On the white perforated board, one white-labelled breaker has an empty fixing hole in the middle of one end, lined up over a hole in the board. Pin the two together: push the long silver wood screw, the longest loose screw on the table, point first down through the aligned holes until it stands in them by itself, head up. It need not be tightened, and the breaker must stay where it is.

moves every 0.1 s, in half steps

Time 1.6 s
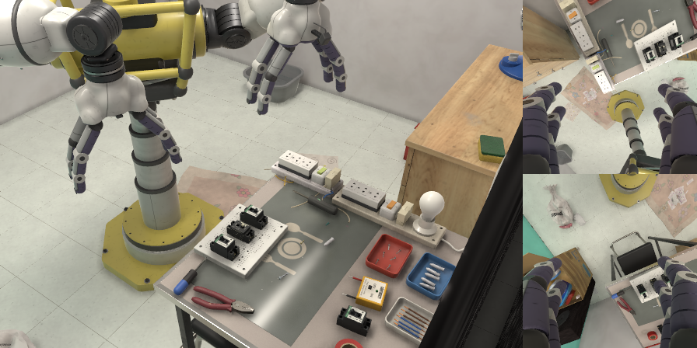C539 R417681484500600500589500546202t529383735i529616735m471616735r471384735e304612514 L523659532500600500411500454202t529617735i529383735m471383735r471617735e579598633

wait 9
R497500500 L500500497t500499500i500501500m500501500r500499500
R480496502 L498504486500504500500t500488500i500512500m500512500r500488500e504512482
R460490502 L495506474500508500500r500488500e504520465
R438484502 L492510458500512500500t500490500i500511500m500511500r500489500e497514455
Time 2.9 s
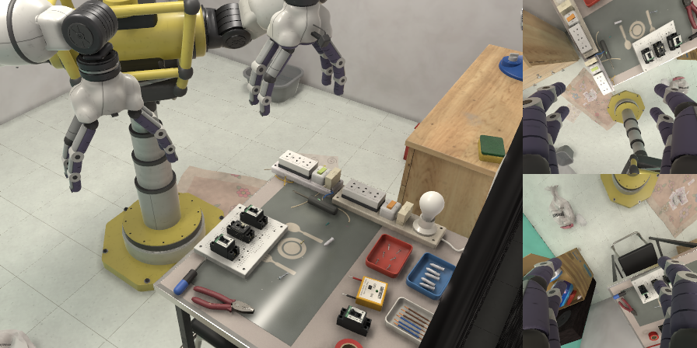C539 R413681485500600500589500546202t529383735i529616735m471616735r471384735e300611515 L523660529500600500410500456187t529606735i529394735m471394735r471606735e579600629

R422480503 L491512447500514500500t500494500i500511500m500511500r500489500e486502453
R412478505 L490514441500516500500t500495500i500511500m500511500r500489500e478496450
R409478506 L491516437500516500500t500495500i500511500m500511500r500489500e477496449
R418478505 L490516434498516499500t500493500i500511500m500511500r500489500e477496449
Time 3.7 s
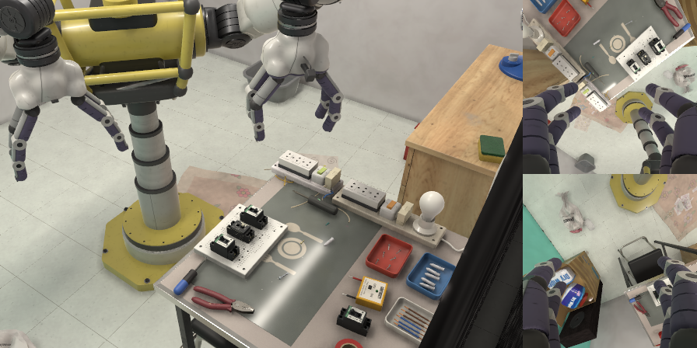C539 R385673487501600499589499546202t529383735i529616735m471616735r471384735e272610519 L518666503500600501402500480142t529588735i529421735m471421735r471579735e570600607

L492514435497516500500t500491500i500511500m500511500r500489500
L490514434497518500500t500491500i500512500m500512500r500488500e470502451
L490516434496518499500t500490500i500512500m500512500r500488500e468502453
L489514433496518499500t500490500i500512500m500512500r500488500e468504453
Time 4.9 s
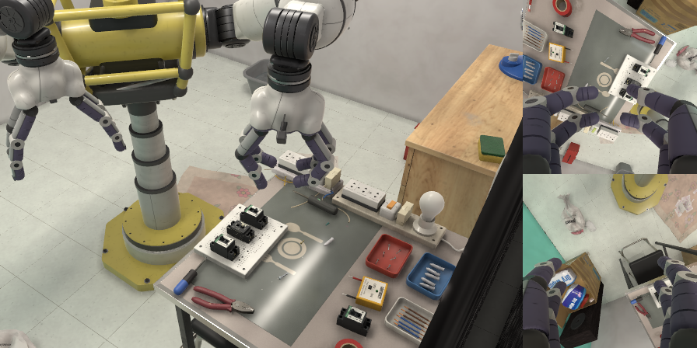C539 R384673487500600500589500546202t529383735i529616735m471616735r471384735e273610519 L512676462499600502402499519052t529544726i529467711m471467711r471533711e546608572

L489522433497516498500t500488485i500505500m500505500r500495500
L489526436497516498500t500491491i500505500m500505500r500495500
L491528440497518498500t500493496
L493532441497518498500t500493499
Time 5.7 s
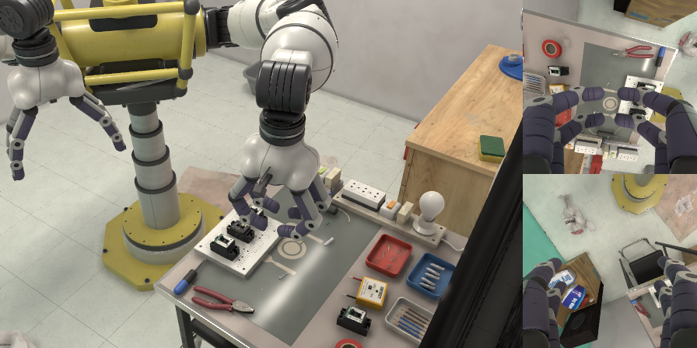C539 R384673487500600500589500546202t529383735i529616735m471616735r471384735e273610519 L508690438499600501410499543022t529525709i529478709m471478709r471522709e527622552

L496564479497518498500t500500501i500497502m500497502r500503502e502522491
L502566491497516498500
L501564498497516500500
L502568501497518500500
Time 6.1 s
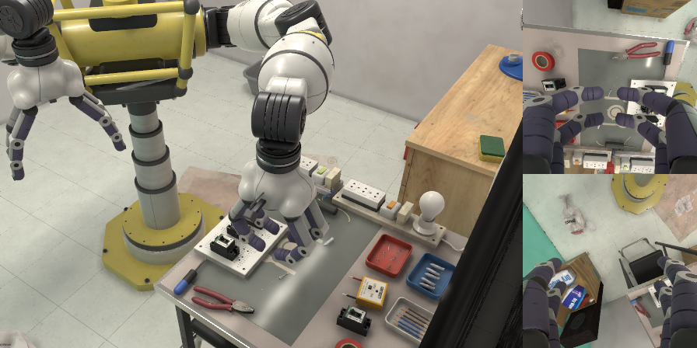C539 R384673487500600500589500546202t529383735i529616735m471616735r471384735e272610519 L507704435500600501416500554024t529525710i529476710m471476710r471524710e528628550

L501570498497518500500
L500568500499514502500
L500564500499508502500
L500558500
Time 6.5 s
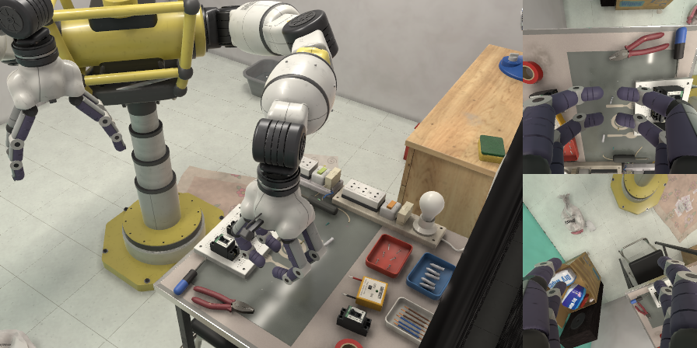C539 R384673487500600500589500546202t529383735i529616735m471616735r471384735e272610519 L507718435500600500422500563024t529525710i529475710m471475710r471525710e532634550

L500548500
L500534500e506508499
L500522500
L500510500
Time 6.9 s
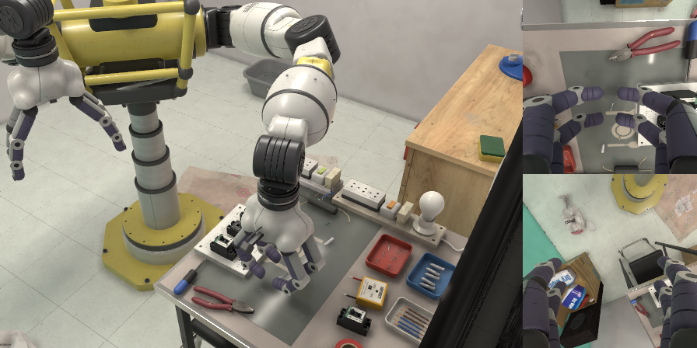C539 R384673487500600500589500546202t529383735i529616735m471616735r471384735e272610519 L507726435500600500422500563024t529525710i529475710m471475710r471525710e533637550

hold
hold
hold
L500508500i500499500m500499500r500501500
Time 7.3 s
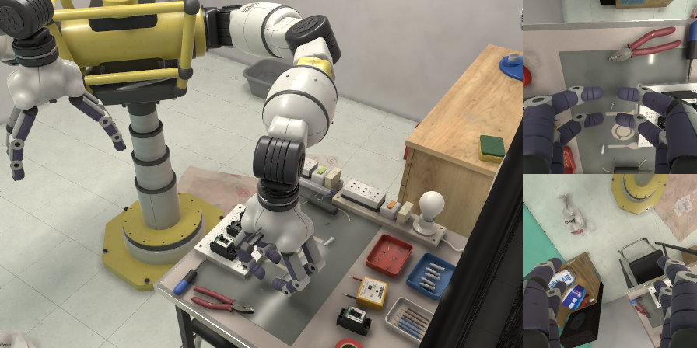C539 R384673487500600500589500546202t529383735i529616735m471616735r471384735e272610519 L507726435500600500422500563024t529525710i529475710m471475710r471525710e533637550

L500516500
L501526498t500501500
L500530497500498500500
L500532497
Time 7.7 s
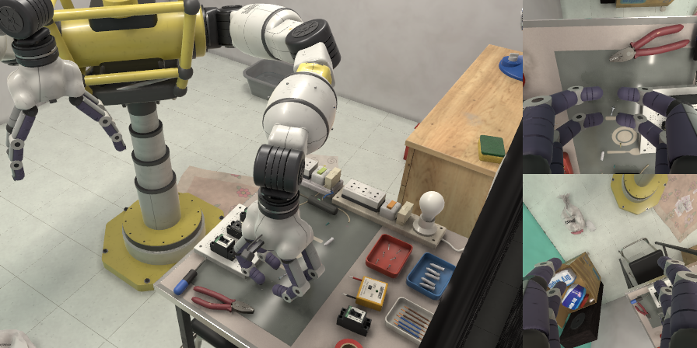C539 R384673487500600500589500546202t529383735i529616735m471616735r471384735e272610519 L507732435500600500422500562026t529526710i529474711m471474711r471525711e534639549

L500532500500498500500
L500528500
L500524500
L500518500
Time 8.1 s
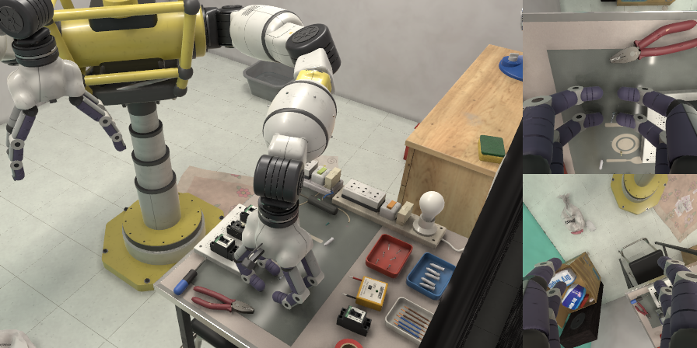C539 R384673487500600500589500546202t529383735i529616735m471616735r471384735e272610519 L507738435500600500421500562026t529526710i529474711m471474711r471525711e534642549

L500512500
hold
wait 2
L500500500500498500500t500495500i500505500m500505500r500495500
L501502498500496500500
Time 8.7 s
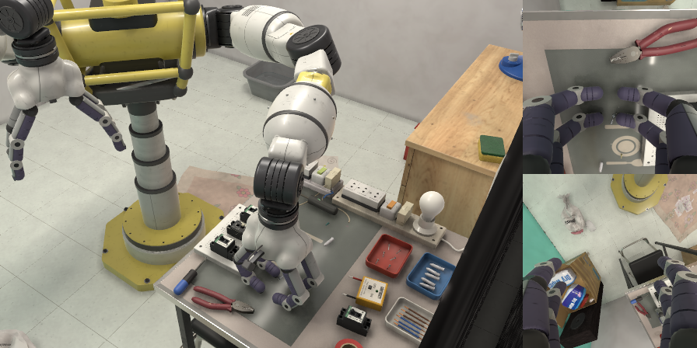C539 R384673487500600500589500546202t529383735i529616735m471616735r471384735e272610519 L507739435500600500421500562024t529525710i529475711m471475711r471525711e534643549

L500504497t500495500i500505500m500505500r500495500
Lt500497500i500505500m500505500r500495500
Lt500497500i500505500m500505500r500495500
L500500500t500497500i500505500m500505500r500495500
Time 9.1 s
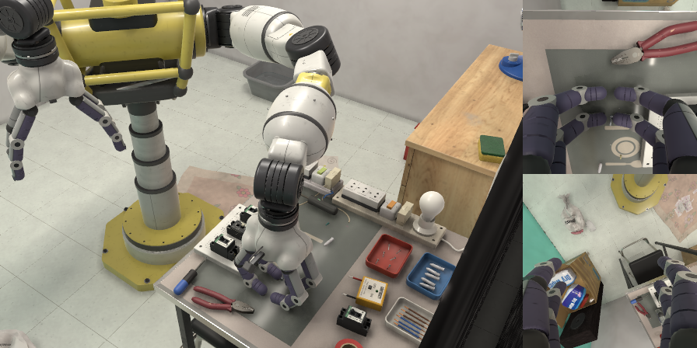C539 R384673487500600500589500546202t529383735i529616735m471616735r471384735e272610519 L507739434500600500420500560012t529519710i529482711m471482711r471518711e534643549

Lt500496500i500505500m500505500r500495500
Lt500496500i500505500m500505500r500495500
Lt500496500i500505500m500505500r500495500
Lt500496500i500505500m500499500r500500499
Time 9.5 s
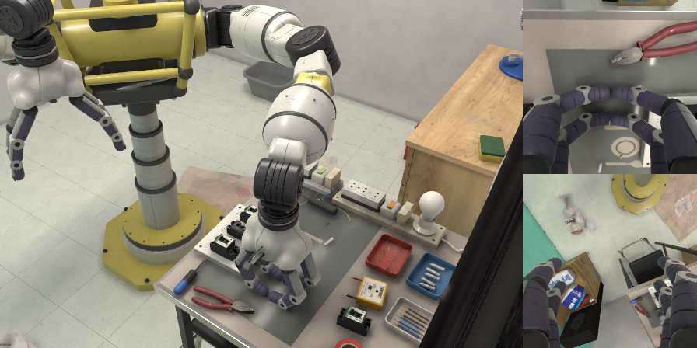C539 R384673487500600500589500546202t529383735i529616735m471616735r471384735e272610519 L507739434500600500420500560001t529514710i529488711m471487711r471513711e534643549

Lt500496500i500503500m500499499r500500499
L498502499t500496500
Lt500500499i500502498m500504499r500497499
Lt500499498i500504497m500505498r500495498
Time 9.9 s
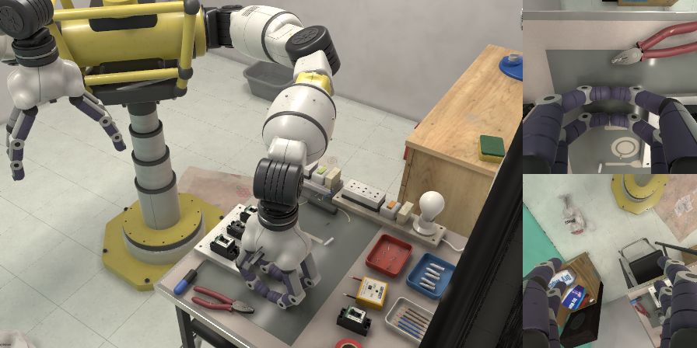C539 R384673487500600500589500546202t529383735i529616735m471616735r471384735e272610519 L507739434500600500420500560000t529512711i529489711m471486710r471513710e534643548

Li500505497m500506498r500495498
Lm500505498
hold
hold
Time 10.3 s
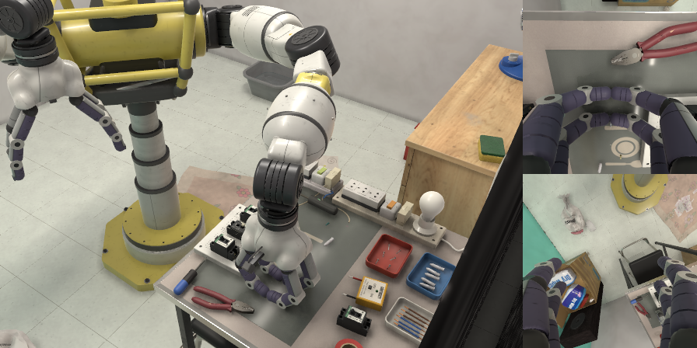C539 R384673487500600500589500546202t529383735i529616735m471616735r471384735e272610519 L507739434500600500420500561000t529512710i529491710m471487710r471513710e533643548

L500492500
L500480500
L500462500t500499500i500502499m500503499r500497499
L500446500498498499500
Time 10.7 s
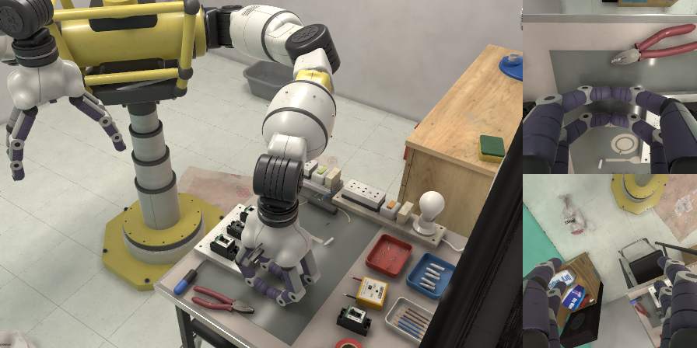C539 R384673487500600500589500546202t529383735i529616735m471616735r471384735e272610519 L507735434500600500420500561000t529512710i529491710m471487710r471513710e533642549

L494436505491494498500e520452526
L486436515481488498500t500500499i500502499e547436544
L480446522474482498500
L475460526471480498500
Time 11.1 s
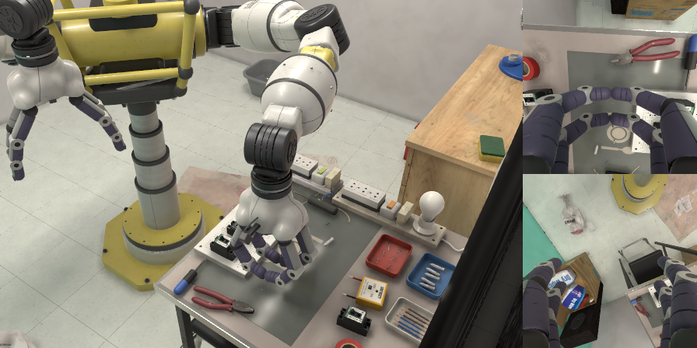C539 R384673487500600500589500546202t529383735i529616735m471616735r471384735e272610519 L505723436503599488416509553000t529513710i529490710m471488711r471513711e541630557

L472472526470480499500
L475476526470480499500
L475476526470480499500t500498500
L472478526470480499500
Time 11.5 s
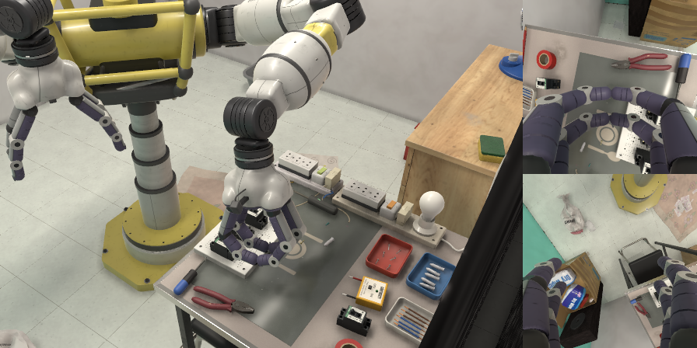C539 R384673487500600500589500546202t529383735i529616735m471616735r471384735e272610519 L500717440509594467409522536000t529513710i529491710m471488711r471513711e551619569

L472482526470480499500e513454538
L473484525473480499500t500499499
L473484525473480499500
L473486525471480498500e503486512
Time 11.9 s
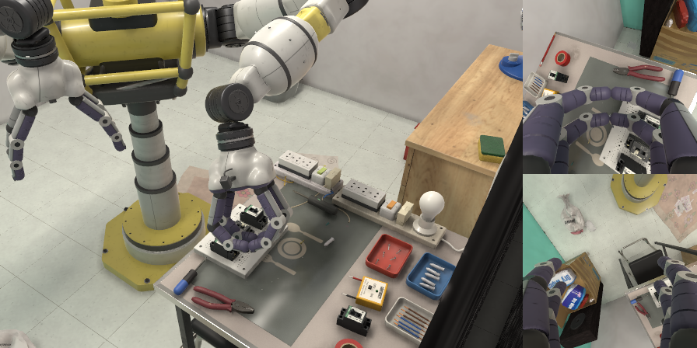C539 R384673487500600500589500546202t529383735i529616735m471616735r471384735e272610519 L494713444517584449406529516000t529513710i529490710m471488711r471513711e552610575

L472488523471480498500e506506502
L473490522471480498500e495504494
L473490522470480497500e480494487
L473488522471480495500
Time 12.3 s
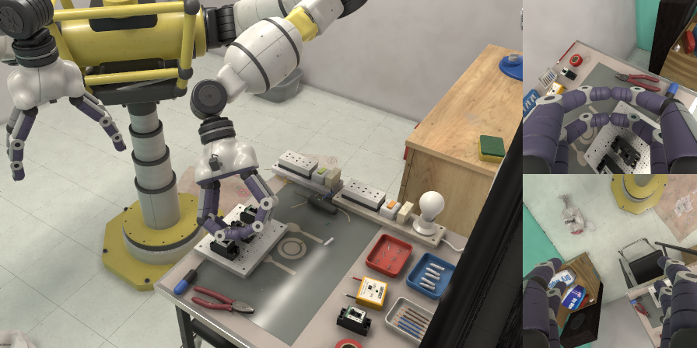C539 R384673487500600500589500546202t529383735i529616735m471616735r471384735e272610519 L489710449527570434405531495000t529513710i529490710m471488711r471513711e551610575

L471490521471478495500
L472492519471478495500
L471492521471478495500
L473492522471478495500
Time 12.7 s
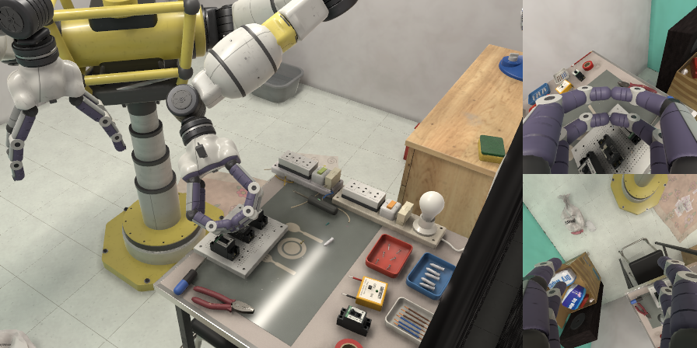C539 R384673487500600500589500546202t529383735i529616735m471616735r471384735e273610519 L484706453539554425408530474000t529513710i529490710m471488711r471513711e543609569

L472494519471478495500
L474496518469476494500
L472494516469476494500e407510443
L471494518471476492500e395502446
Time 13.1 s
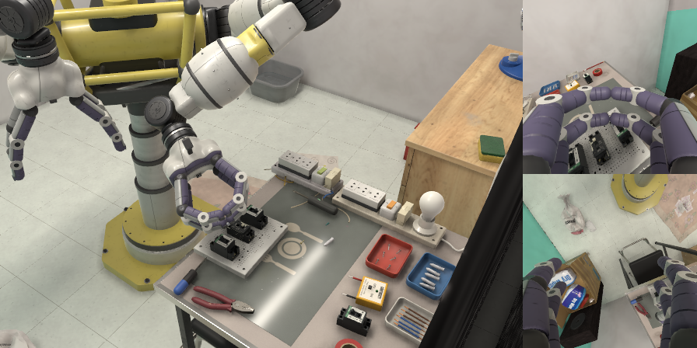C539 R384673487500600500589500546202t529383735i529616735m471616735r471384735e273610519 L479704457551536422414523454000t529513710i529490710m471488711r471513711e529611559

L472494519471476492500e394508448
L474496518469476494500i500501499e401526448
L475500516469476494500e405538449
L475504516469476494500e396532454
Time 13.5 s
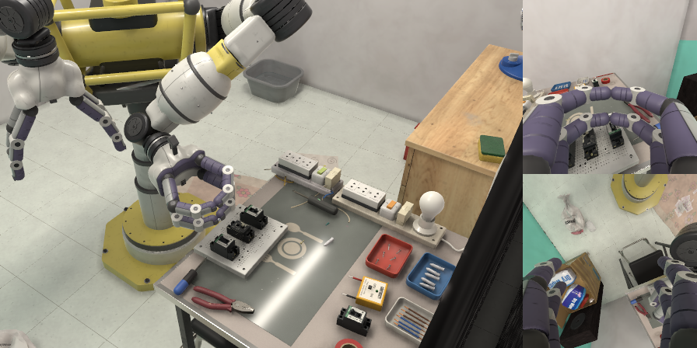C539 R384673487500600500589500546202t529383735i529616735m471616735r471384735e273610519 L474702461564518425423513438000t529513710i529490710m471488711r471513711e510615549

L472506516469474494500e380524459
L475512516472476493500i500502499e376522467
L484530511479482494500e398526474
L495546504488488496500e425530479
